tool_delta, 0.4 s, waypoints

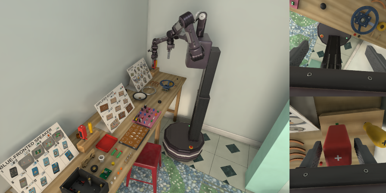R 150 971 2228, 0 100 1, 45 -1 89, 62. L 256 654 1684, 0 100 0, 15 0 99, 110. Base. Camera 1964, 2 57 82, 100 -3 0

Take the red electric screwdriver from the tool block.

R500500534500501500500 L501500500 B500500500
